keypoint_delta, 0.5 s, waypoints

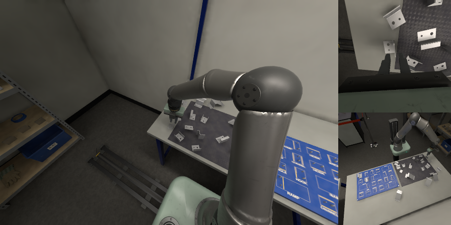R 28 581 416, -1 100 0, 95 1 -31, 20. Base. Camera 661, 0 77 64, 100 0 0

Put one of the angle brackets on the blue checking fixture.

R500555501502500499502499500 B500500500
